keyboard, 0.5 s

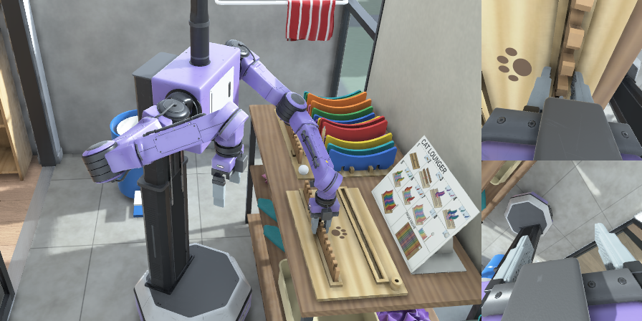R -5 825 1008, 0 100 0, -37 0 -93, 94. L 316 1195 1262, 0 100 0, -99 0 -12, 32. Base. Camera 1244, 2 59 81, 100 -4 0

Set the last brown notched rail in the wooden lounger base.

L> d7 r95 w20
